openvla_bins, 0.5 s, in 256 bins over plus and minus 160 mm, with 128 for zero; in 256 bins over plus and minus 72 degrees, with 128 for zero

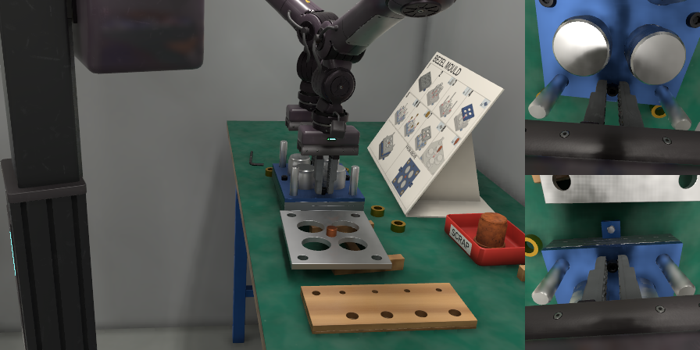R 122 24 1159, -4 93 35, -99 1 -15, 12. L 105 -35 1308, -4 93 36, -99 1 -14, 12. Base. Camera 488, 4 -93 -36

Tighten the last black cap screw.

128 128 128 127 159 139 0 128 128 128 127 159 140 1 128 128 128
